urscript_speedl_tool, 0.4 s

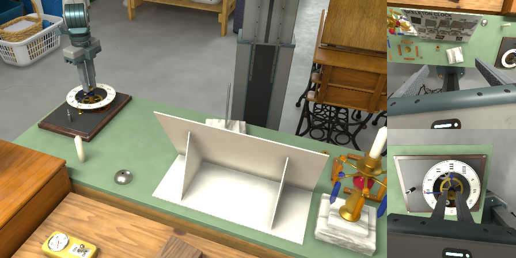R -365 693 1144, 0 100 0, 51 0 86, 22. L 116 254 861, 0 100 0, -99 0 17, 128. Base. Camera 788, 1 61 79, 100 -1 0

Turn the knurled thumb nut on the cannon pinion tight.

speedl(in_tool([0.002, 0.000, 0.000, 0.00, 0.00, 0.00]), a=5) # right
rq_move(184) # right
speedl(in_tool([0.000, 0.000, 0.000, 0.00, 0.00, 0.00]), a=5) # left
rq_move(0) # left
set_base([0.000, 0.000, 0.000])
